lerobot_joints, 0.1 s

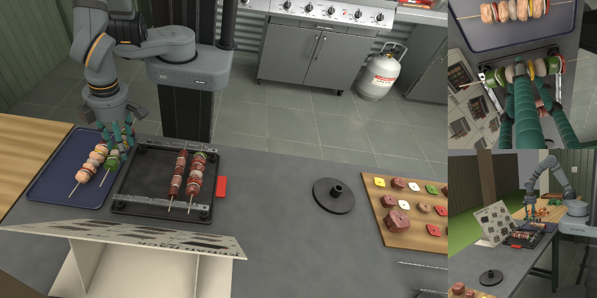R joints 55 -66 21 121 -13 44 60, 454 -69 933, 0 -1 -100, -85 -52 0, 48. Torso joints 758. Base. Camera 924 232 1499, -68 -1 -73, -12 99 9
{"j1.pos": 54.6, "j2.pos": -66.3, "j3.pos": 21.3, "j4.pos": 120.8, "j5.pos": -12.5, "j6.pos": 43.9, "j7.pos": 59.9, "grip.pos": 38, "t1.pos": 758.5, "forward.pos": 0.0, "left.pos": 0.0, "turn_left.pos": 0.0}

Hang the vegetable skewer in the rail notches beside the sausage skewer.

{"j1.pos": 48.0, "j2.pos": -68.8, "j3.pos": 22.6, "j4.pos": 119.8, "j5.pos": -11.5, "j6.pos": 43.9, "j7.pos": 67.7, "grip.pos": 35, "t1.pos": 758.5, "forward.pos": 0.2, "left.pos": -0.2, "turn_left.pos": 0.0}
